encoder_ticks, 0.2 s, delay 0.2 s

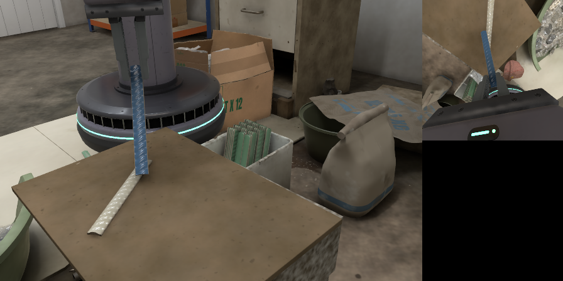R joints 37 88 74 -8 30 -8, 381 -265 455, -11 8 -99, -59 -80 0, 19. Torso joints 27. Camera 935 -594 653, -66 58 -47, 68 74 -4
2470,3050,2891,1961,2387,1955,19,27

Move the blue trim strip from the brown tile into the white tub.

2468,3013,2926,1957,2393,1957,0,27
